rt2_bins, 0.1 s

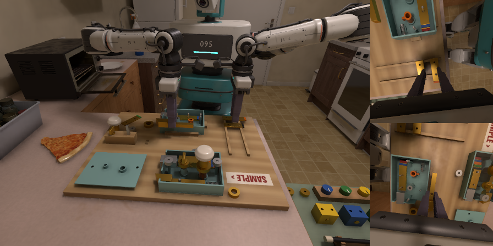R 427 -68 977, 0 0 -100, 99 13 0, 14. L 288 142 950, 0 0 -100, -99 -14 0, 37. Base. Camera 968 95 1331, -83 -18 -53, -22 98 0

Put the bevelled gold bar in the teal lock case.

0 119 125 127 128 128 129 240 128 128 128 128 128 128 181 128 128 128
